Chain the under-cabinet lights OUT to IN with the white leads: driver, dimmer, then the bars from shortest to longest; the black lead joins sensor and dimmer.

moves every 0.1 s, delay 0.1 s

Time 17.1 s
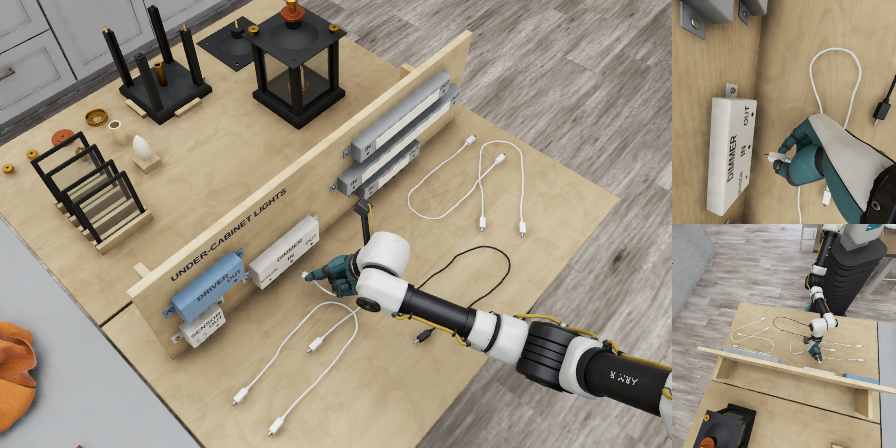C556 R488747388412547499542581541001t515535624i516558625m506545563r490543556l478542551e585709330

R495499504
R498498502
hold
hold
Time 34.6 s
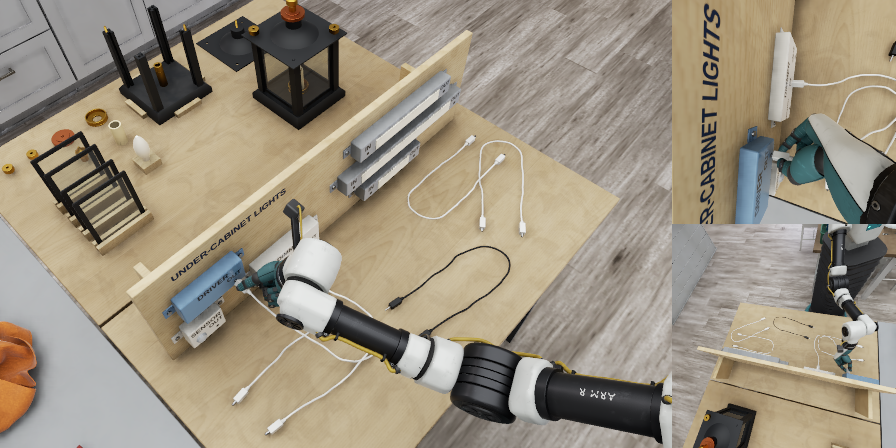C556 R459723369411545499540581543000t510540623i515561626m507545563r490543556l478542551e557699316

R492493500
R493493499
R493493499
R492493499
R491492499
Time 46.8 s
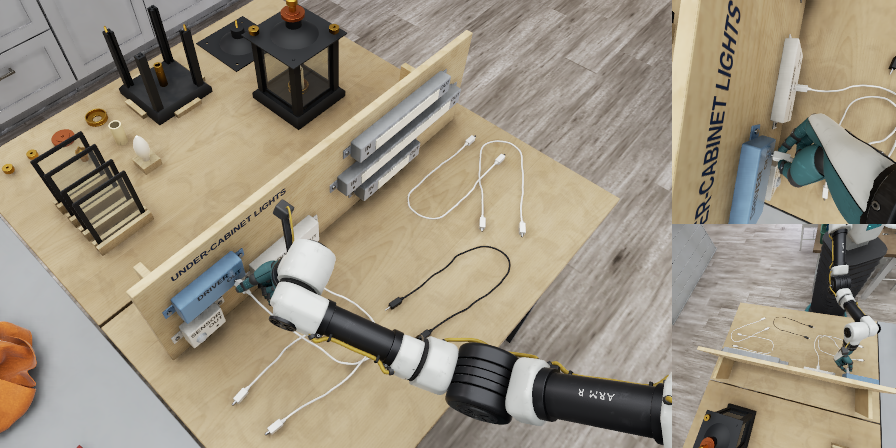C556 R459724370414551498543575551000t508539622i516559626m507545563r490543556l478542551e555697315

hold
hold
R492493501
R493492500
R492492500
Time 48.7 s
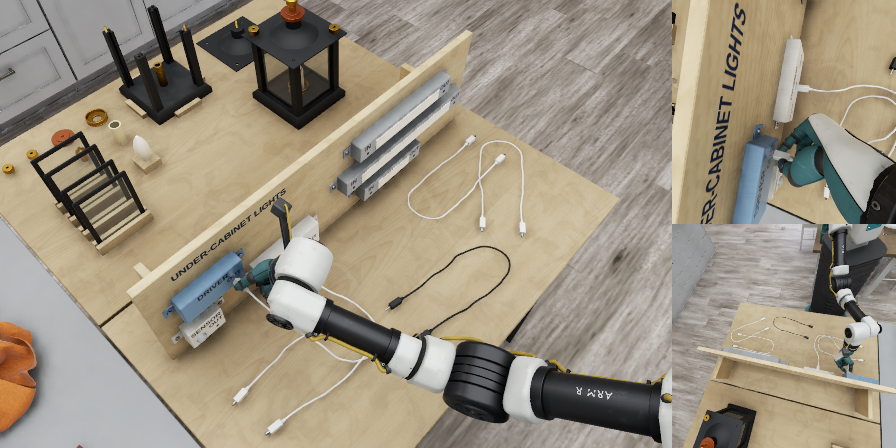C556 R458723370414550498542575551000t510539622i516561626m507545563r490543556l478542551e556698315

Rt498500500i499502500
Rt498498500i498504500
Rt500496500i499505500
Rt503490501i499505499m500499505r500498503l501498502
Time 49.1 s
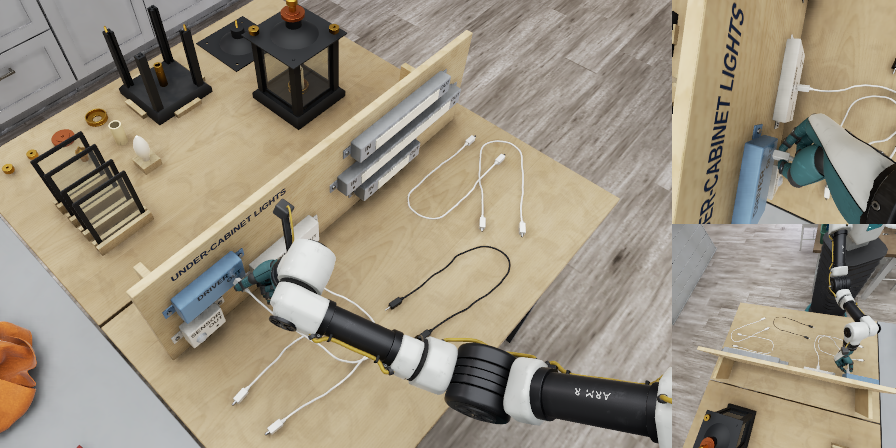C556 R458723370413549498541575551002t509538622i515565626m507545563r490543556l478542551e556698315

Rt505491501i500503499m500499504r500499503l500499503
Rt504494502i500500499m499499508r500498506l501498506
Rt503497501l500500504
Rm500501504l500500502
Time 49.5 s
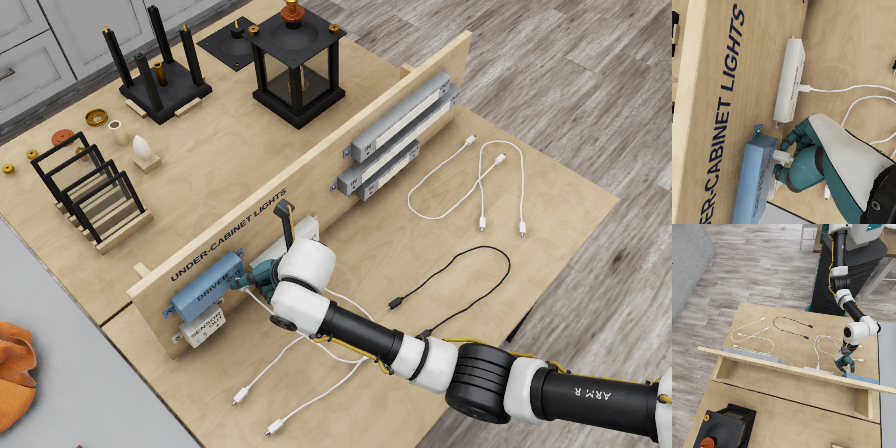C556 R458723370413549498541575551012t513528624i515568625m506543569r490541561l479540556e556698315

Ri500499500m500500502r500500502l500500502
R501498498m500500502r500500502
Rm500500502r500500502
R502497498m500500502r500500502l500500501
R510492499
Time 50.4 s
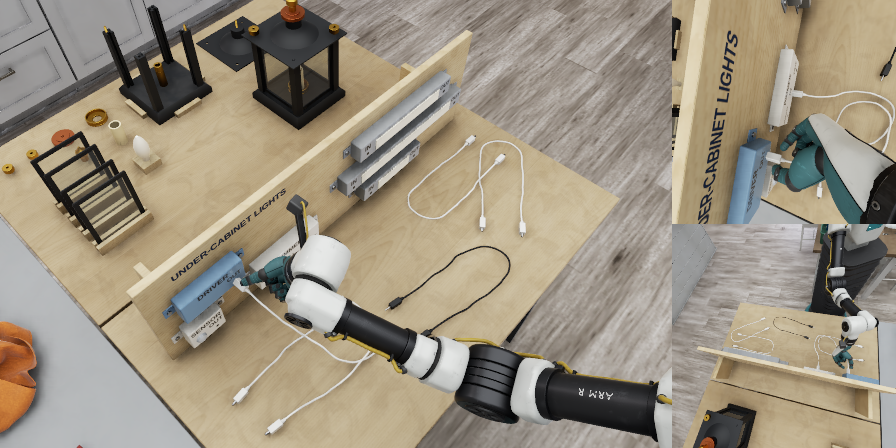C556 R468717369412548496538574555012t514527624i515567625m506543574r490541566l479539559e567706318

R538483488512480504500
R533487487514476503500
R527489488515473502500
R520492490514474501500
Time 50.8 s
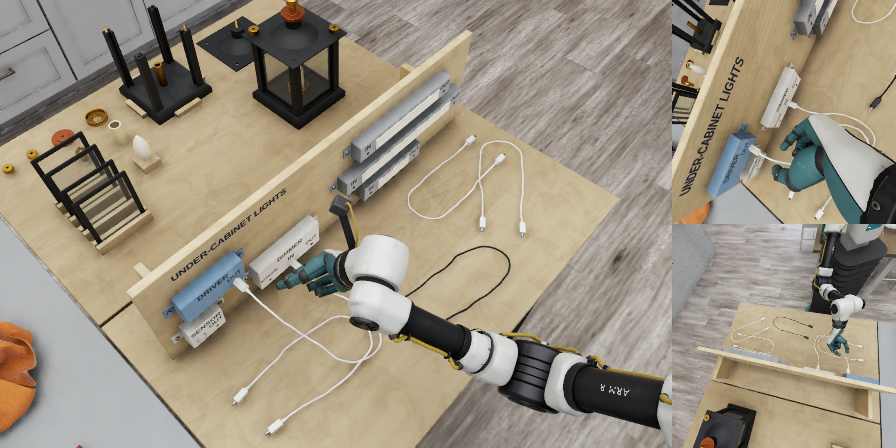C556 R483711364414546479516564575013t514527624i515567625m506543574r490541566l479539560e587712327

R516493492513477500500
R510495494509482500500
R507496496506487499500
R503497497503493499500
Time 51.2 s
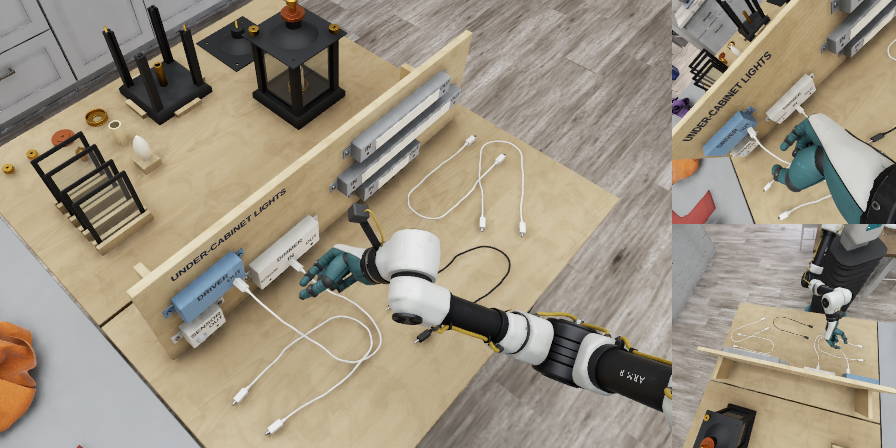C556 R489709361423551461491551586013t514527624i515567625m506543574r490541566l479539560e597710335

R501498498501498500500
R500498499
hold
hold
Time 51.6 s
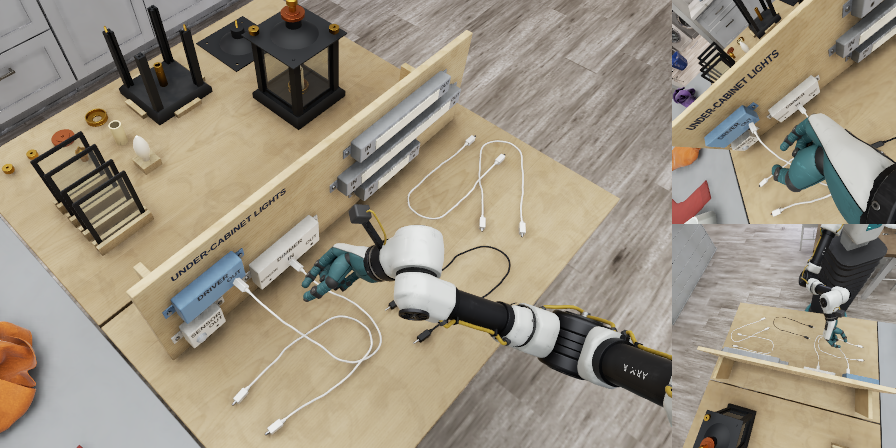C556 R490709360425552459488550586013t514527624i515567625m506543574r490541566l479539560e598709335

hold
R500499499
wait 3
B500500505
B501499518
B502499535
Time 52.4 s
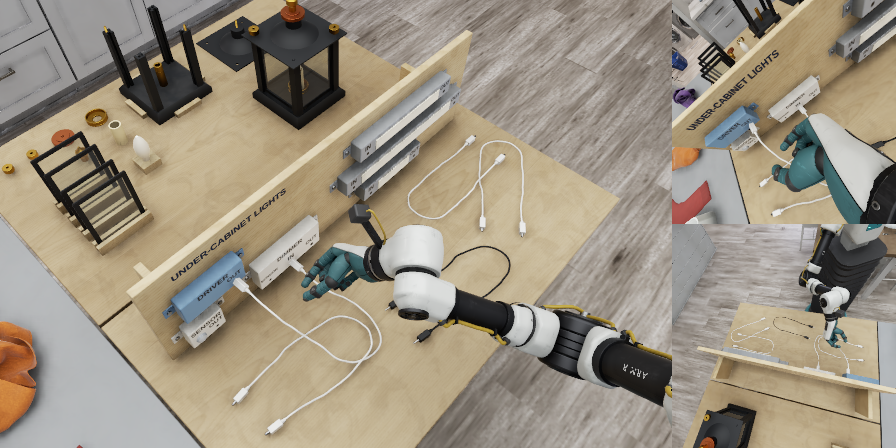C556 R488709359425552459487550586013t514527624i515567625m506543574r490541566l479539560e596709335

B502499550
R498499499 B502499559
B502499559
B502500553
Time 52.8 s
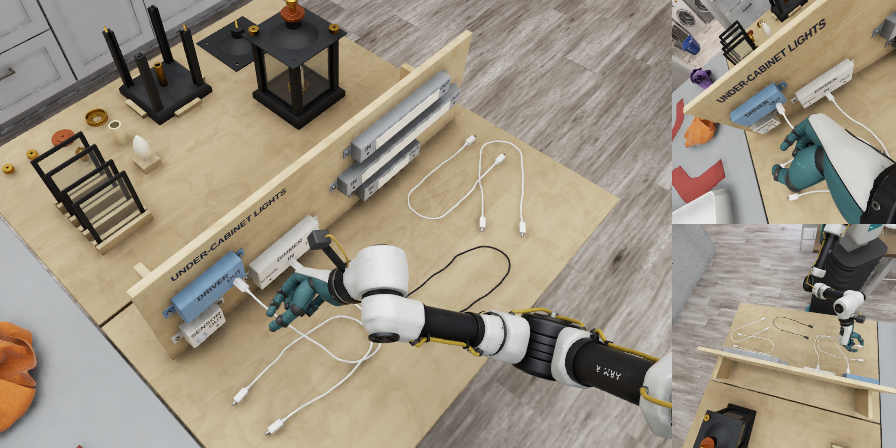C556 R470709340433552447474550583013t514527624i515567625m506543574r490541566l479539560e579710333

B502500540
B501500522
hold
hold
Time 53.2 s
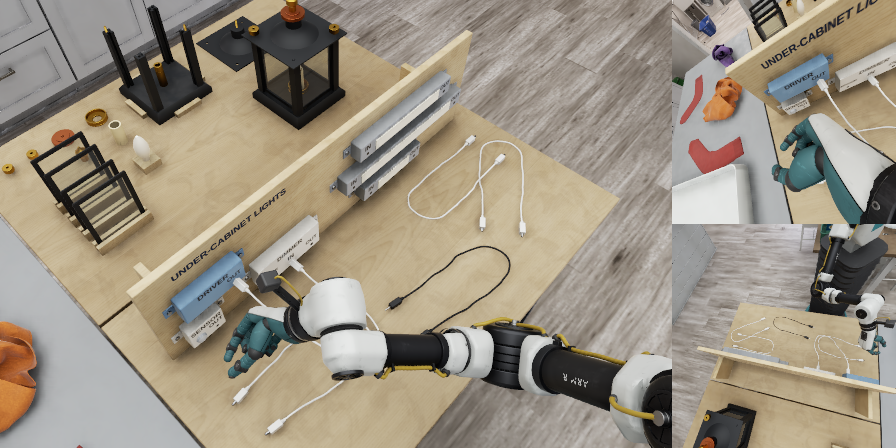C556 R460709326438552441466550580013t514527624i515567625m506543574r490541566l479539560e572710331

hold
hold
hold
R500505501502496501500
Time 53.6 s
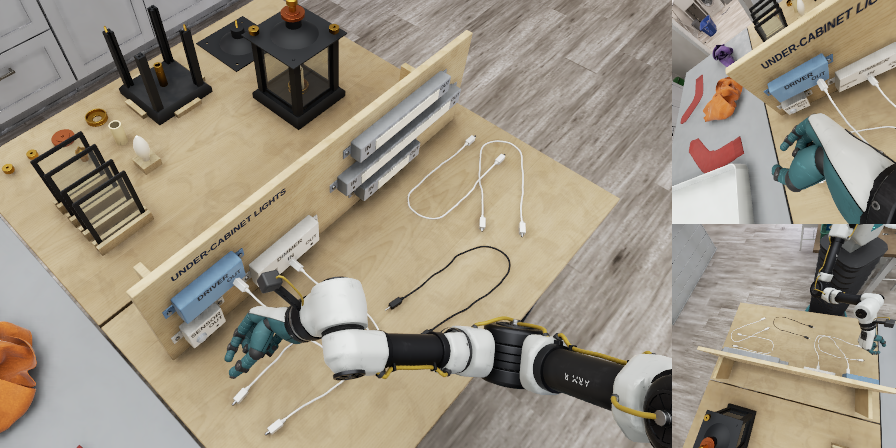C556 R461709327438552441466550580013t514527624i515567625m506543574r490541566l479539560e572709331

R501512504504491502500
R501520508507486503500
R501526510510482506500
R501532511512480508500
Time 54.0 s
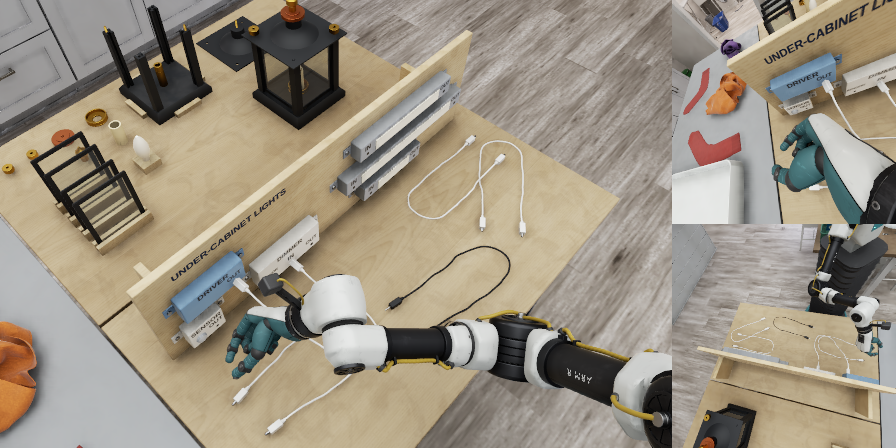C556 R461716329446554436452542577013t514527624i515567625m506543574r490541566l479539560e577708336

R501535511513480509500
R501537510515483510500
R501539509516486511500
R500538506515489510500
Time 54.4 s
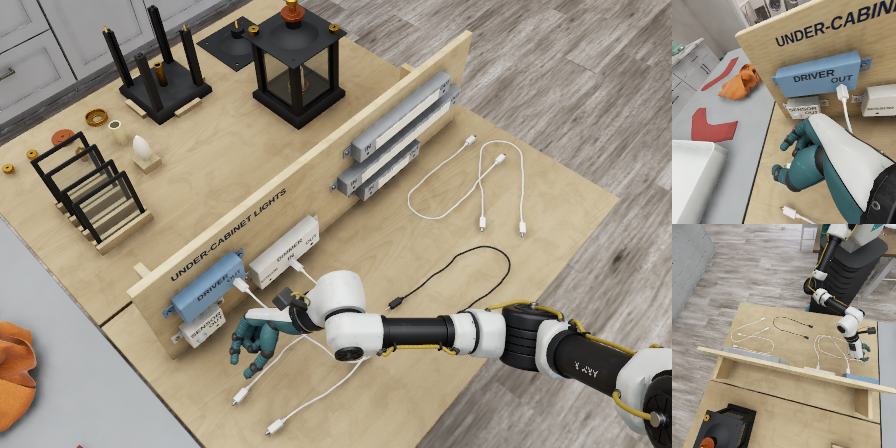C556 R461732334456561434428519567013t514527624i515567625m506543574r490541566l479539560e582709336

R499534504513493508500
R498528501509496506500
R498521498506498503500
R498513497
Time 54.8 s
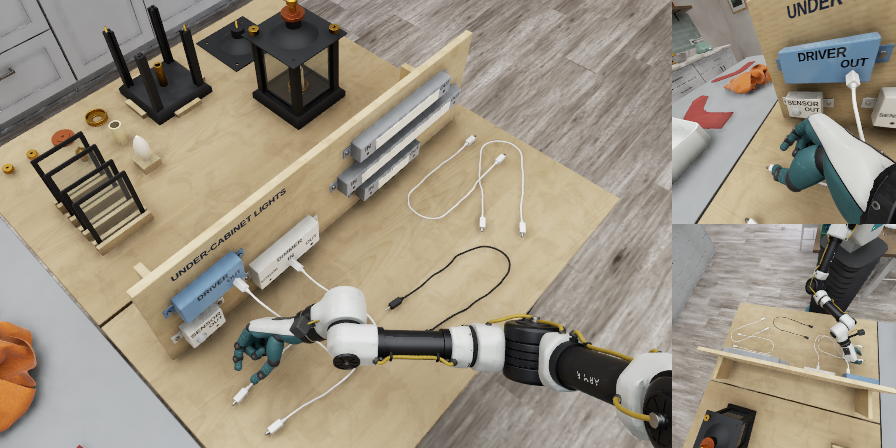C556 R461746336455566440421501561013t514527624i515567625m506543574r490541566l479539560e581712331

R499507498
R500503498
hold
hold
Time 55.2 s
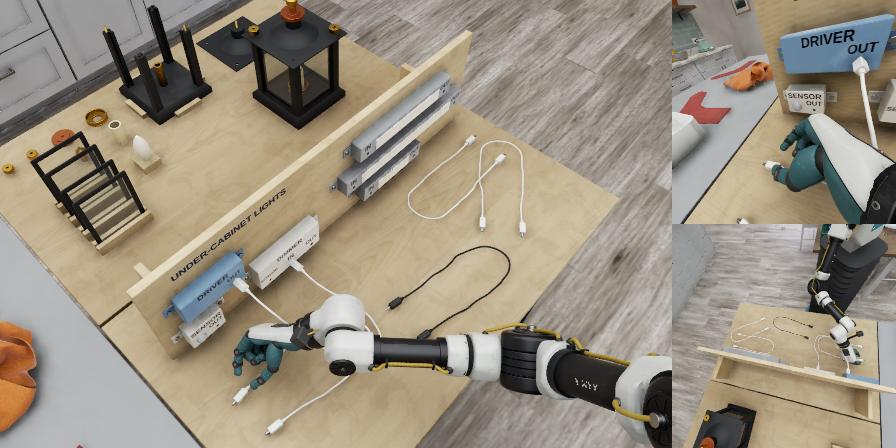C556 R460750335455567441420500561013t514527624i515567625m506543574r490541566l479539560e580713330

hold
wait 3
R499503497502500499500
R497508495505500497500
R496511493506500495500
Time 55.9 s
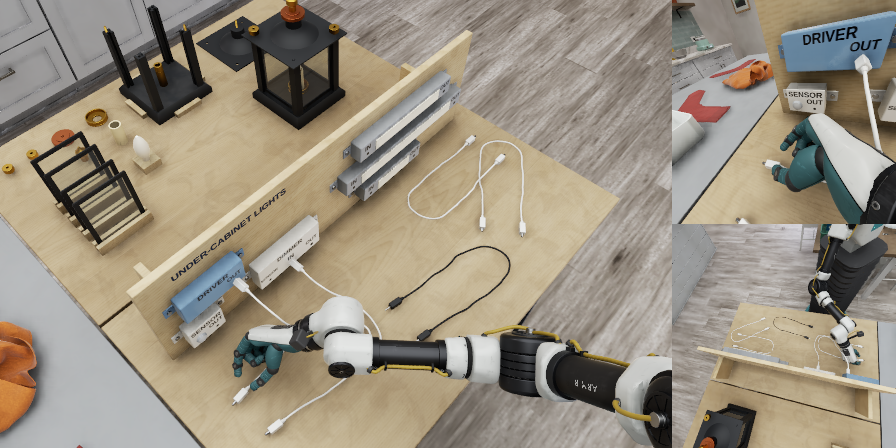C556 R460752335456570443421500561013t514527624i515567625m506543574r490541566l479539560e579714327

R496511493507500495500
R496511493505500497500
R497510494
R499507496
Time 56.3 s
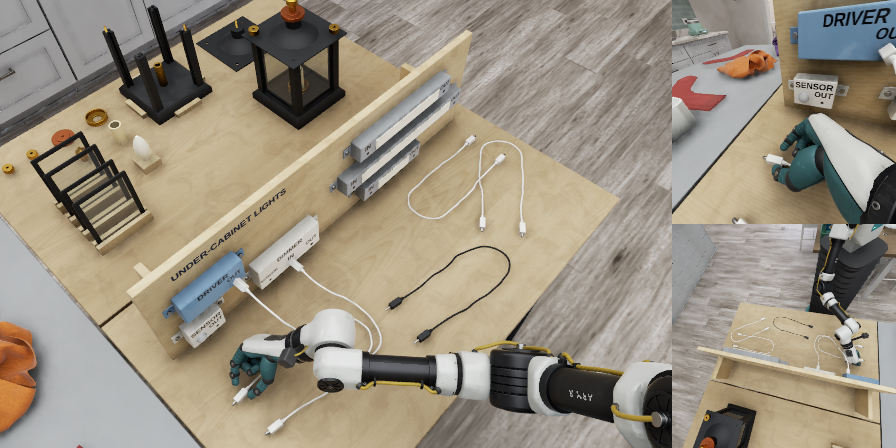C556 R458757332460575448420500561013t514527624i515567625m506543574r490541566l479539560e575716322

R499503498
hold
hold
Rt500504500i500496500
hold
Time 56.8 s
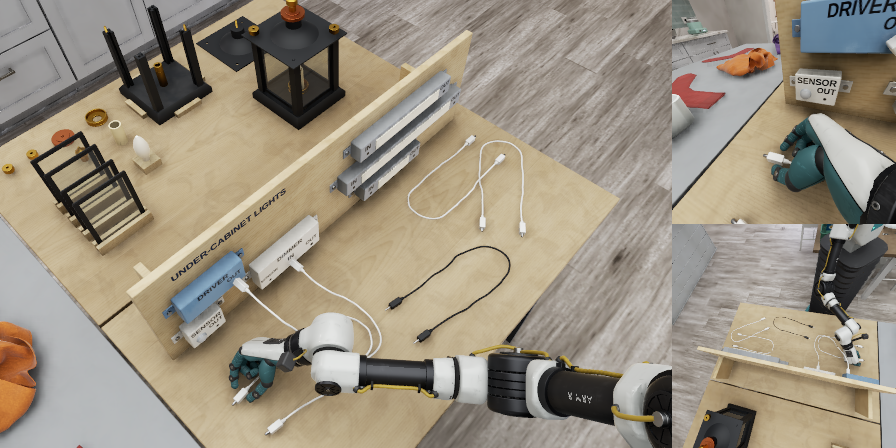C556 R458758332460575448420500561013t515527624i515567625m506543574r490541566l479539560e575716321

Ri500496500
Rt500503500i501496500
R501499499t499503500i500496500
Rt499503500i500496500
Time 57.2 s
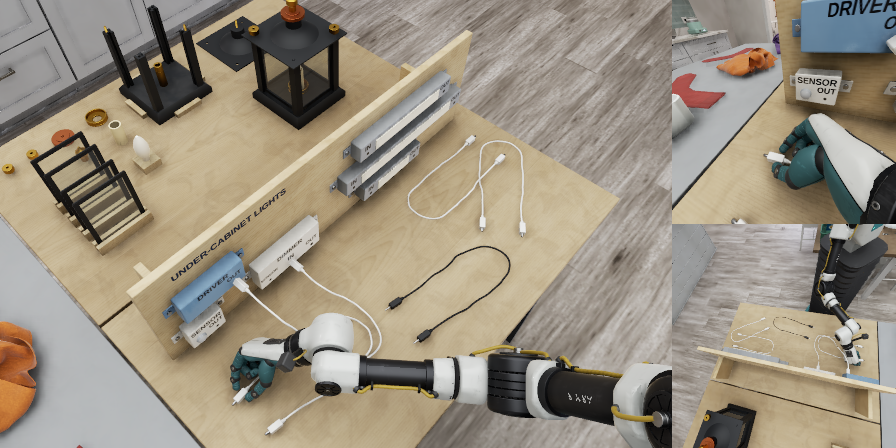C556 R458758332460575448420500561006t516531624i516562625m506543574r490541566l479539560e575716321

Rt499504500i500496500
R500499499t499504500i500496500
Rt499500500i500498500
Rt500508497i502492497m500500499r500500499l500500499
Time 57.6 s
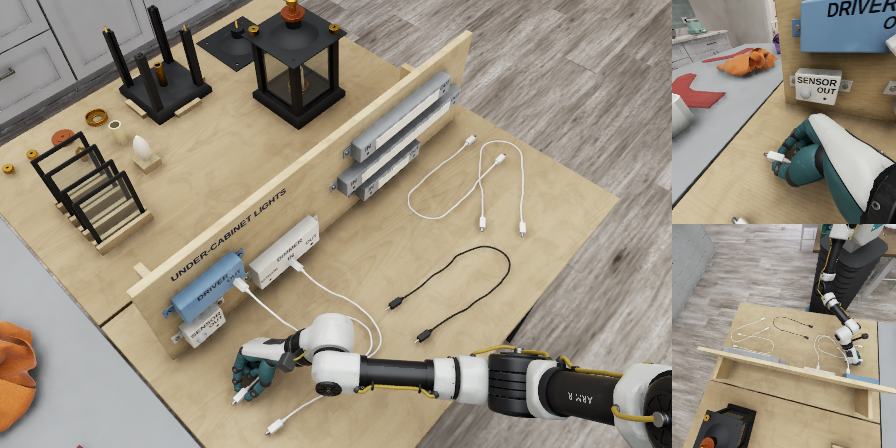C556 R458758332460575448420500561003t516533625i516559626m506543574r490541566l479539560e575716321

Rt501517494i503484493m500500497r500500497l500500497
Rt502523491i504479491l501500497
Rt500515495i502487495m500500497r500500497
Rt499509497i501493497m500500497r500500497l501501497
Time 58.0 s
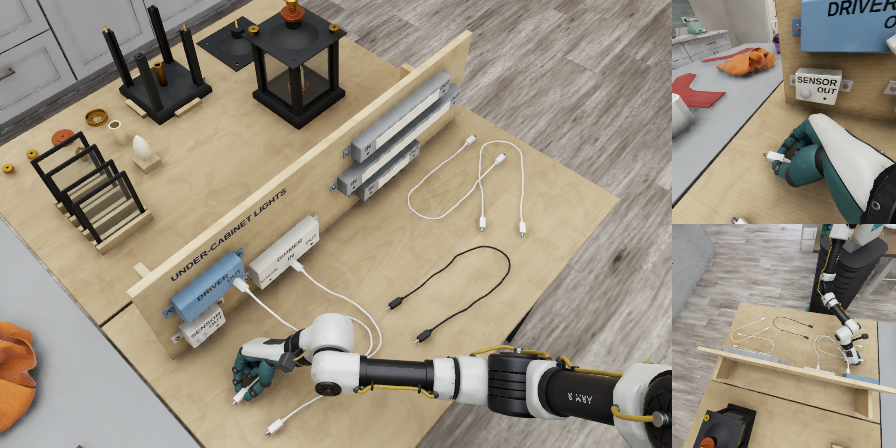C556 R458759332460575448420500561001t516534624i516557625m507543571r490541563l479539557e575716321

Rm500500497
Rm500500497r500500497l500500498
Rm500500497r500500497l500500498
R501497499
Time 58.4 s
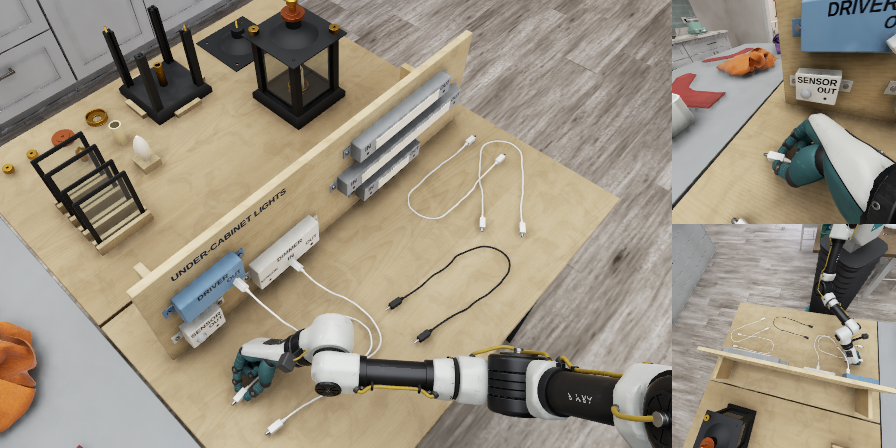C556 R458759332460575448420500561001t516534624i516558625m507544568r490540560l479539554e575716321

R502489500t500509498m500500497r500501498l500501498
R503479500500500500500
R507469498498501499500
R511462494495502498500m500501498r499501499l500501499
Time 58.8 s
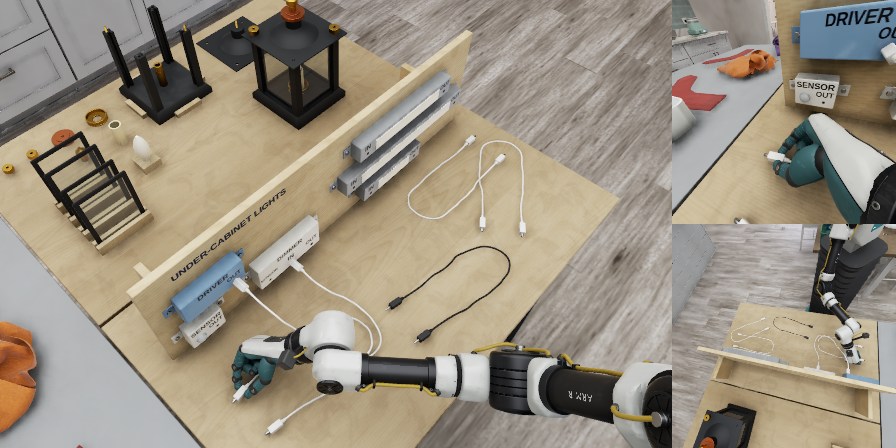C556 R458753332460575448421500561001t515534624i516558625m507544565r491541557l479540552e577715324

R515460489493504497500t502510497i502490497
R517460485492506496500t502512496i502488496r499501499l500501499
R519463481490509495500t502514495i502486495r500501499
R520467479490510496500t502517494i503484494
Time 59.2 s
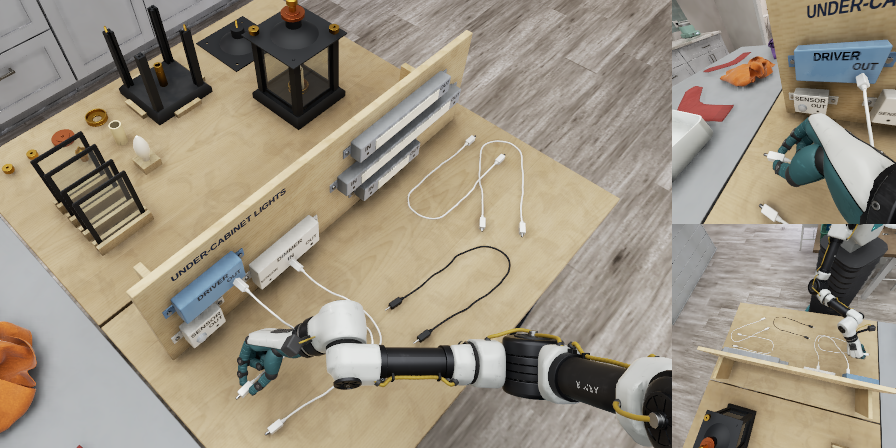C556 R465737328459571443426510566001t516535624i516558625m507545563r490542556l478542551e583714329

R519472479491511496500t502518493i503482493
R516476481492510497500t503520492i504479491
R512482486494508498500
R508488490496506499500t502516494i503483493
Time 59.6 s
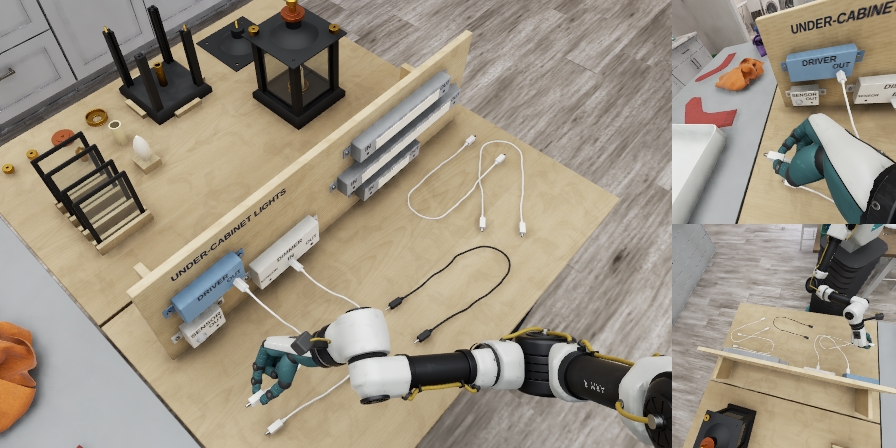C556 R472726320453566441438523575001t516536624i516558625m507545563r490543556l478542551e588715329

R504494494t501509497i502489496m500501499r500501499
Rt501507498i502491497
hold
R500499499500500500500i501491497
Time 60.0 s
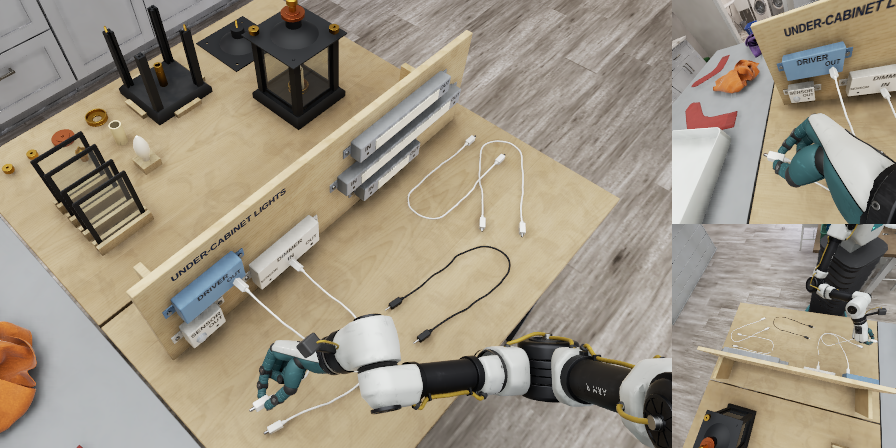C556 R473724318452565441441525577002t516534624i516558625m507546562r490543555l478542551e588716328

Rt501509497
B501502496
B505507484
B511514466
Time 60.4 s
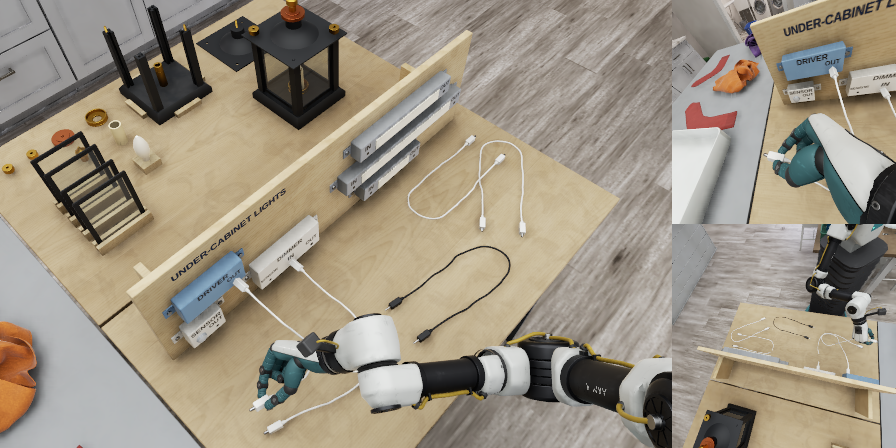C556 R474724319451565442442525577002t516534624i516558625m507546562r490543555l478542551e589716327

B517521450
B520524442
B520525440
B518522447
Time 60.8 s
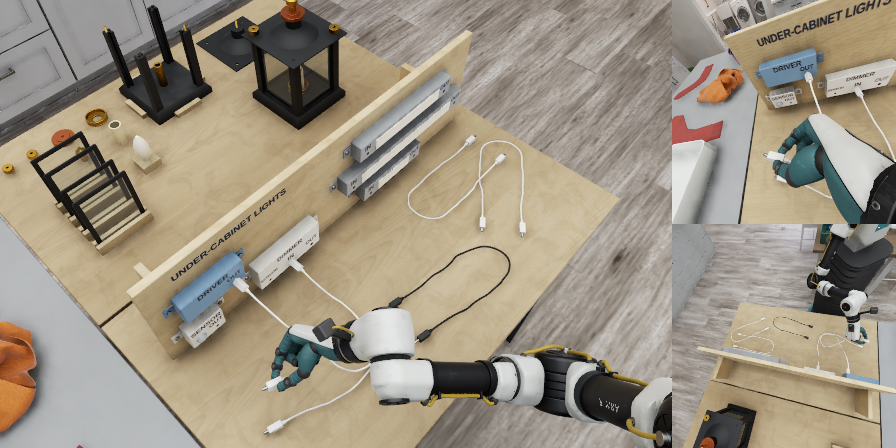C556 R480724328443565450454525585002t516534624i516558625m507546562r490543555l478542551e595716318

B513517459
B507509477
hold
hold
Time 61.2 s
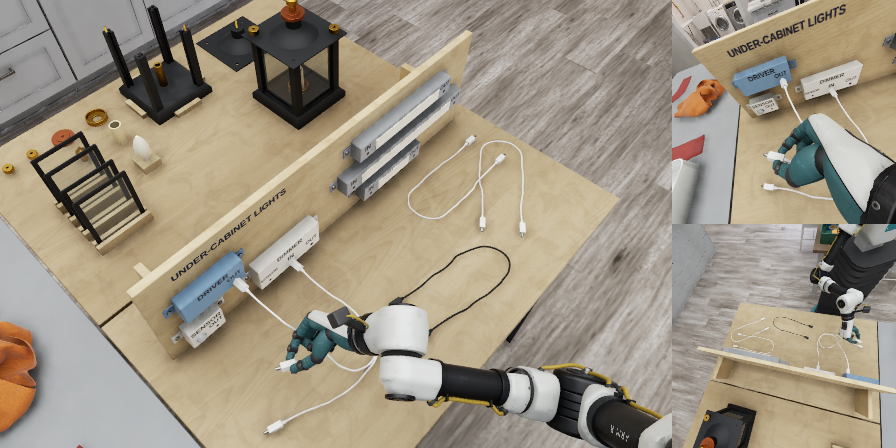C556 R484724334438565456463525590002t516534624i516558625m507546562r490543555l478542551e598715314

hold
hold
hold
hold
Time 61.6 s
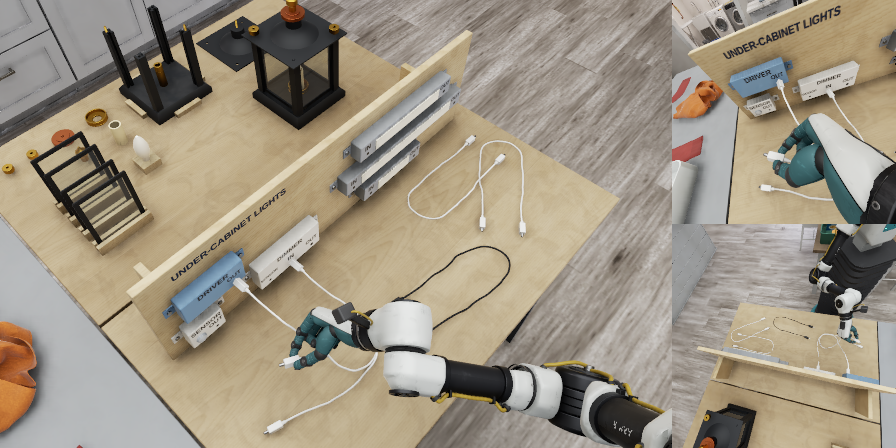C556 R485724335438565456463525589002t516534624i516558625m507546562r490543555l478542551e598716314

hold
hold
hold
hold
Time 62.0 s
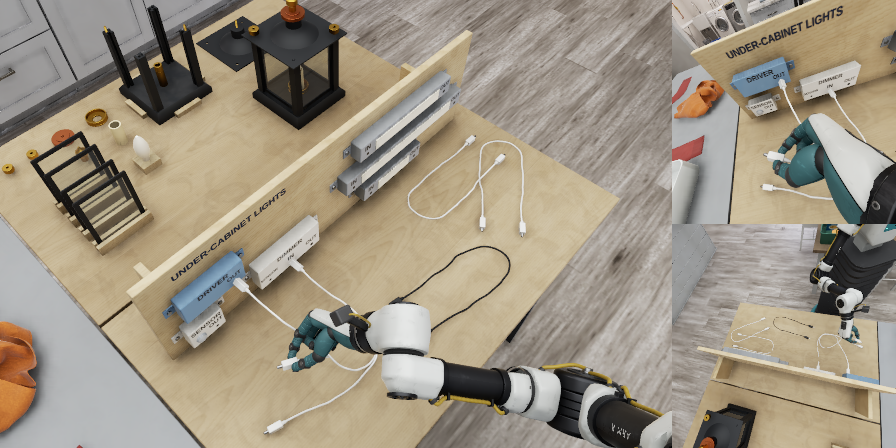C556 R485724334438565456463525589002t516534624i516558625m507546562r490543555l478542551e598716314

R506501504498502500500
R512504510495505499500
R519506518492509498500
R523508523490512498500
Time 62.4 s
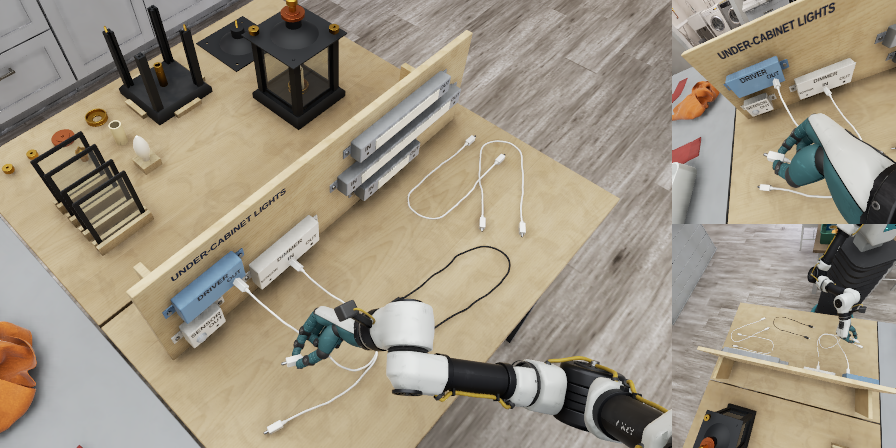C556 R488726338436563456468530590002t516534624i516558625m507546562r490543555l478542551e604711320

R525509528488514498500
R525510531487516498500
R524510533487517499500
R521510533487517499500
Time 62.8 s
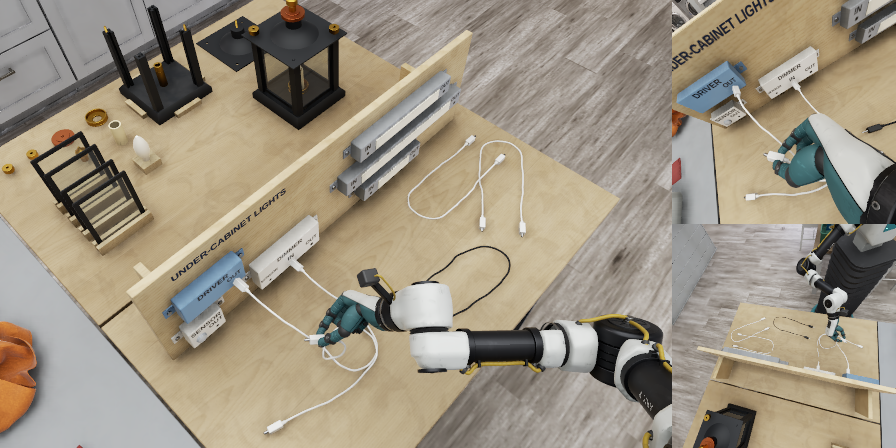C556 R498730350429558460488546588002t516534624i516558625m507546562r490543555l478542551e617695335

R518511535487518499500
R514511536488518500500
R511512537489519500500
R508512537489519501500
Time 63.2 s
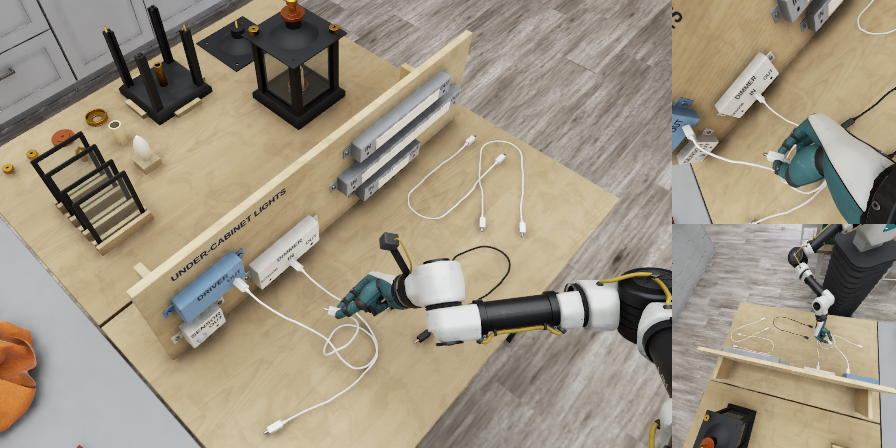C556 R505735366420551469510562578002t516534624i516558625m507546562r490543555l478542551e619684342

R504512537489519501500
R499513537490519501500
R494514538490518501500t502510497
R489514536491517502500
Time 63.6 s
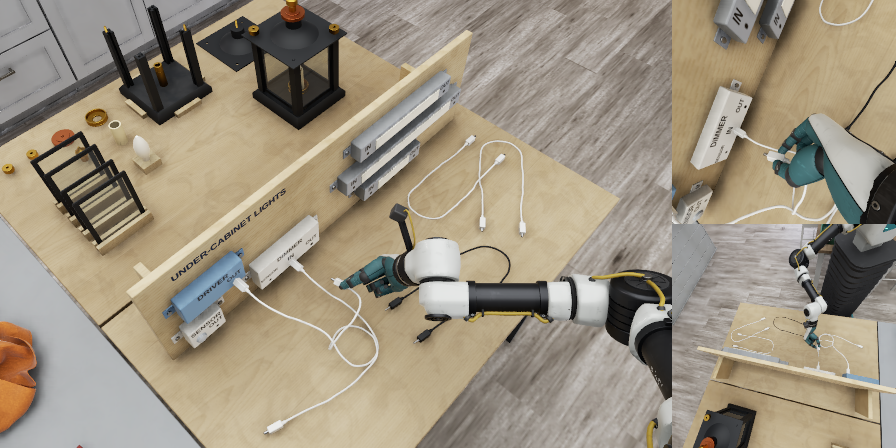C556 R506741384412546485528574561002t516534624i516558625m507546562r490543555l478542551e612692338

R486512532493515502500t502512496i502488496
R484511527494513501500t501514496i502486495
R484508521496509500500t501516494i503484493
R486505515t501518493i503482492
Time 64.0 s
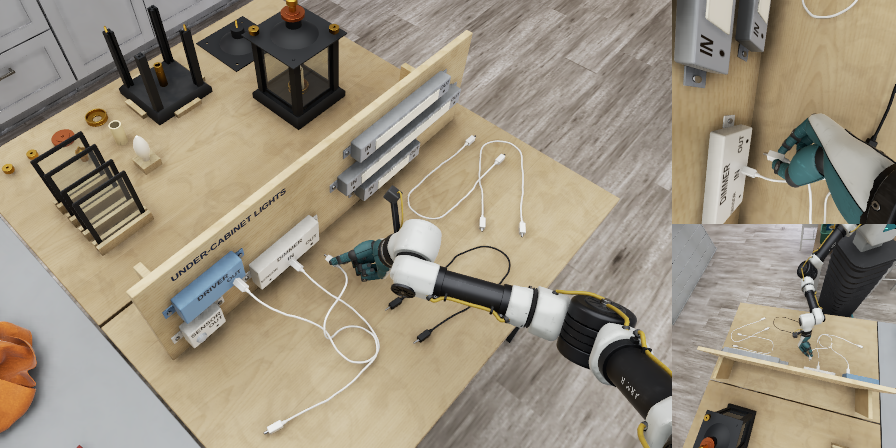C556 R500746398410543498537581546002t517535624i516558625m507546562r490543555l478542551e595700334

R491502509500502500500t502520492i504480491
R495500504t501517494i503483493
R498498501t500510497i501489496
R500498500501500500500t500507498i499491497
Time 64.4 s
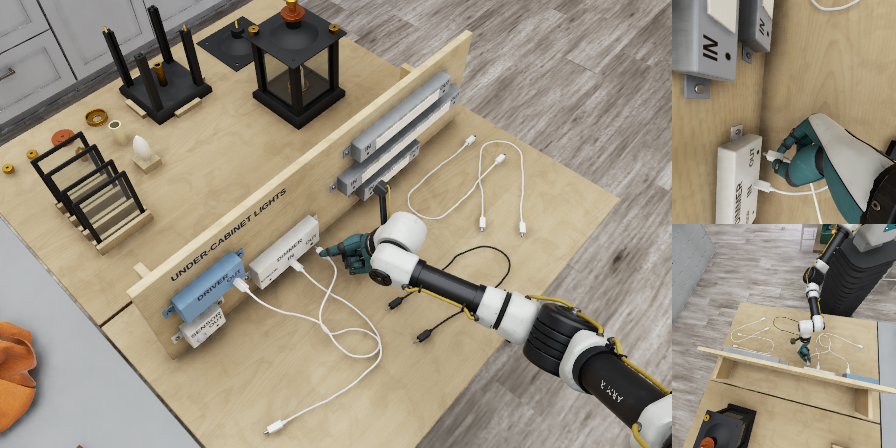C556 R496748402410543500538581544001t517535624i517557625m507546562r490543555l478542551e588700333

Rt500508498
R501498499
Ri501491497
hold
